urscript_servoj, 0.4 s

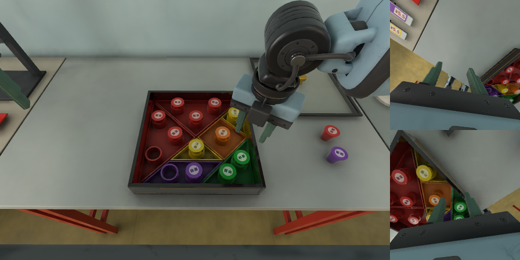R joints 132 36 -97 117 -83 85 -70, 445 -124 82, 1 1 -100, -50 -87 -1, 45. L joints 154 69 -104 117 -73 98 -107, 429 342 177, 0 -1 -100, 42 -91 1, 60. Torso joints 330. Base. Head 0 55. Camera 211 0 419, 58 0 -82, 0 -100 0
servoj([2.3125, 0.6258, -1.6873, 2.0336, -1.4519, 1.4861, -1.2255]) # right
rq_move(151) # right
servoj([2.6819, 1.1971, -1.8202, 2.0473, -1.2685, 1.7099, -1.8656]) # left
rq_move(116) # left
set_torso([0.330])
set_base([0.000, 0.000, 0.0000])
set_head([0.0016, 0.9576])

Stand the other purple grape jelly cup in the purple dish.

servoj([2.3050, 0.9451, -1.6960, 2.1603, -1.4820, 1.5191, -1.4139]) # right
set_head([-0.0005, 0.9563])
